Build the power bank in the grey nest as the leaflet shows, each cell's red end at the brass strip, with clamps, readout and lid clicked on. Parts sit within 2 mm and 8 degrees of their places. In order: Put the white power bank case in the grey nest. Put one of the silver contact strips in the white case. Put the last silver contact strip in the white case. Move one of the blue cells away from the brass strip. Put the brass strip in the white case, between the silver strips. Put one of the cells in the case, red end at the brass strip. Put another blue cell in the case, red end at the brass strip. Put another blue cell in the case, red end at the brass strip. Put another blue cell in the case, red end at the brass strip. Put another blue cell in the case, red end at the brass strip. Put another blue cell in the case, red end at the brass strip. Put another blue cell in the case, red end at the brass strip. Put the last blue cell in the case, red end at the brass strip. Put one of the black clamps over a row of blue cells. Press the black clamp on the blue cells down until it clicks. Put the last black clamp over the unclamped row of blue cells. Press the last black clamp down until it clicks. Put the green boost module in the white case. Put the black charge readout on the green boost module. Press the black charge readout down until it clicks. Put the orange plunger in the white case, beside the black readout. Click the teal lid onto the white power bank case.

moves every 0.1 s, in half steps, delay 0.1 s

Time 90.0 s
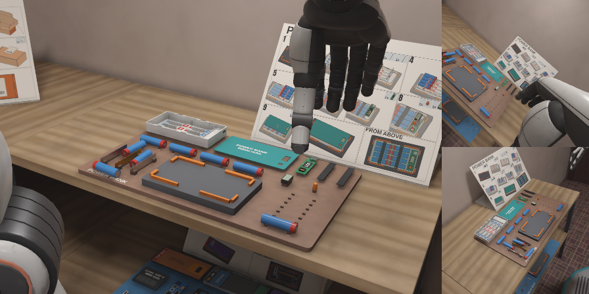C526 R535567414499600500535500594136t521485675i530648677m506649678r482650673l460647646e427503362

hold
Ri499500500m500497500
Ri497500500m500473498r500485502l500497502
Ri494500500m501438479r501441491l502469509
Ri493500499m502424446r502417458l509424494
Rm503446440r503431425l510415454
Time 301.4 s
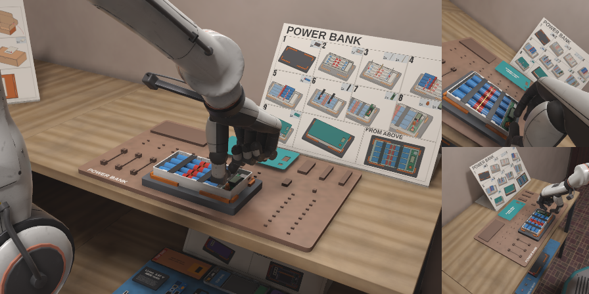C526 R510616460500600500550500587002t524549655i526584657m509562605r486557593l469555584e440502360

R500488500
hold
hold
hold
Rt500495505i498507508
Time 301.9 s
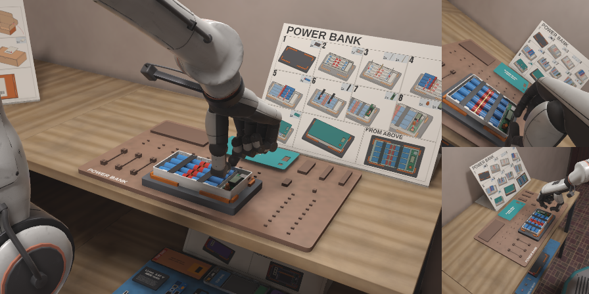C526 R510614461500600500549500587002t524549655i526584657m509562605r486557593l469555584e439502359

Rt500478518i496526520
Rt500456522i495549520
Rt500449514i497548510
Rt499461502i501529500
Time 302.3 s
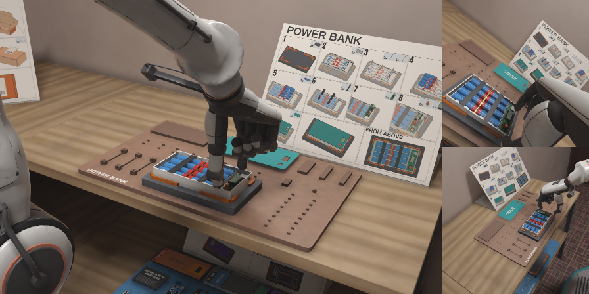C526 R510614461500600500549500587070t524507678i520634679m509562605r486558593l469555584e440502359

Rt497480498i501515497
Rt497490498i501506498
hold
hold
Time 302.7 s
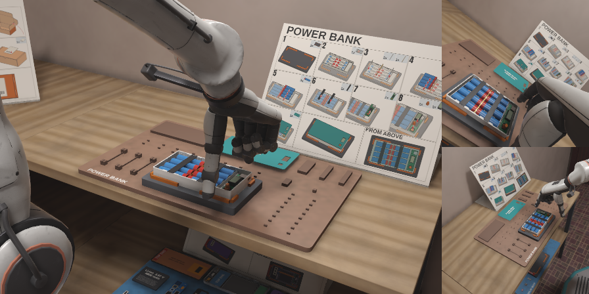C526 R510614461500600500549500587097t521485675i522644678m509562605r486557593l469555584e439502359

R501494504t500502501i500498501
R504490511501500502500t500508501i500492500
R508490523501500504500t500512501i500489500
R511494532502500506500t500513501i500489500
R515496543505500507500i500489500
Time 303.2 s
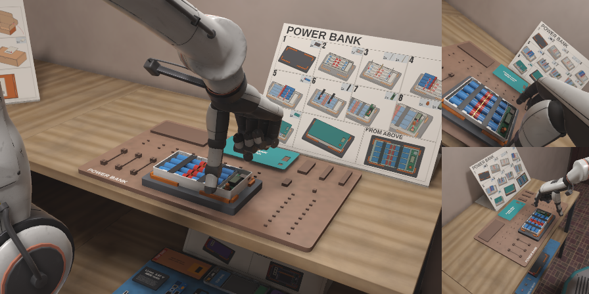C526 R511612464498600500549501587083t521493676i522634678m509562605r486557593l469555584e442501362

R519500553505500509500i500488500
R522502562505500509500t500503498i500489500
R524504568507500508500t500508499i500495500
R525506570508500510500t500510500i500496500
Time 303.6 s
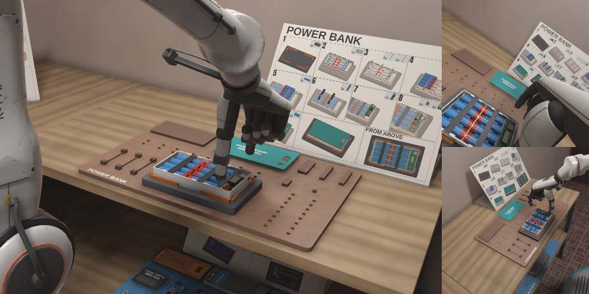C526 R515613477491600503549502587067t521502677i522620678m509562605r486558593l469555584e452502374

R525508570508500510500t500512500
R524510568507502508500t500502500i500496500m500500499
R524510568509502507500t500500499i499500500m501500500
R523510570510500509500t500503500m500500501
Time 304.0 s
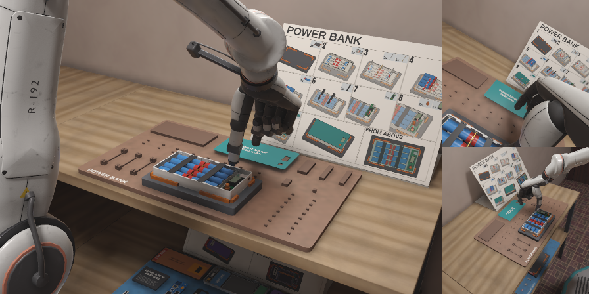C526 R520615492484599506549502587055t521512677i522616678m509562605r486558593l469555584e462505386

R522508568510500509500i500497500m500500499l501500499
R522508562509502507500t500503501i501500500m499500500l501500500
R520508555507502508500t500501500i500501500
R515510543506502506500i500502500m500500501
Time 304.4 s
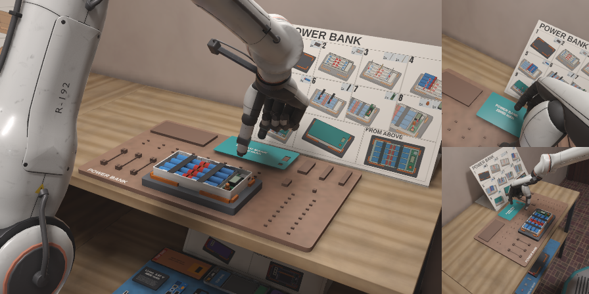C526 R525618507477597511549502587052t522515677i522616678m508562605r486557593l470555584e470511397

R510510535506502504500
R506506521
R504504511504500501500
R501504504
